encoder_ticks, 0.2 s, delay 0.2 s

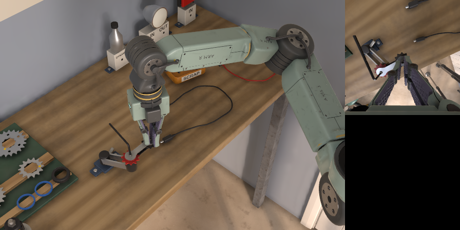R joints 56 107 -73 102 -70 102 100, 694 -16 99, 0 0 -100, -76 -65 0, 6. Torso joints 547. Camera 360 633 940, 27 -63 -72, -92 -39 0
2683,3260,1213,3207,1251,3210,3187,6,547

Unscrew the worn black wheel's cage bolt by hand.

2692,3254,1219,3210,1247,3216,2571,0,546
